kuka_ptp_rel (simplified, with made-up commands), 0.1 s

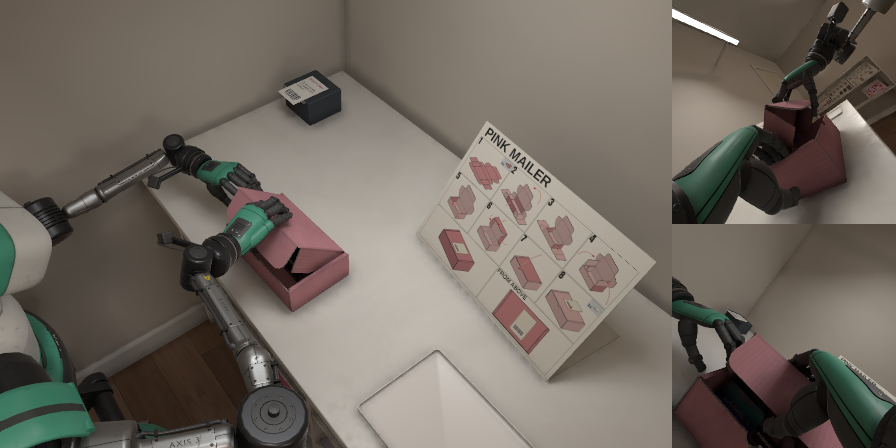R joints 90 28 -92 114 9 -65 83, 555 79 928, 52 21 -83, 77 31 55, 73, tips 16 7 126, 21 96 126, 4 94 126, -12 94 121, -28 95 107. L joints 39 37 -12 71 121 -75 -83, 577 214 863, 23 -70 -68, -20 65 -74, 46, tips 15 -17 125, 21 -77 126, 4 -77 125, -12 -78 122, -27 -80 109. Torso joints 191. Base. Camera 227 -647 1820, 38 55 -75, 81 -59 -2

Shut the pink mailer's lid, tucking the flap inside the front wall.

R: PTP_REL {A1 0.32, A2 0.36, A3 0.18, A4 0.77, A5 0.83, A6 -0.61, A7 -0.51}
R: GRIP(57.2)
R: SET_thumb({thumb_x 0.1, thumb_y -1.3, thumb_z 0.0})
R: SET_index({index_x 0.0, index_y 1.6, index_z -0.2})
L: PTP_REL {A1 -0.07, A2 0.04, A3 0.02, A4 0.16, A5 0.00, A6 0.06, A7 0.05}
L: GRIP(30.7)
